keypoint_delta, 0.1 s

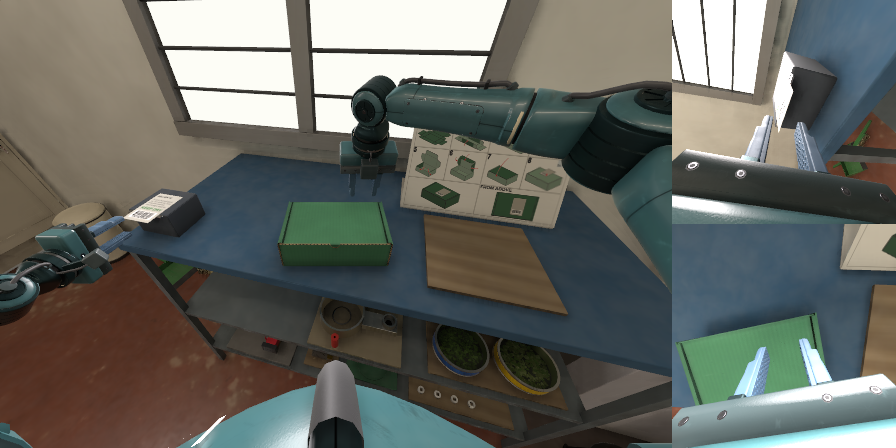R 65 290 470, 1 96 26, 100 -1 1, 40. L -493 345 394, 3 18 98, 0 98 -18, 30. Base. Head 0 40. Camera 1247, 0 64 77, 100 0 0

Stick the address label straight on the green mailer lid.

R500500500 L492504501514495501515494499
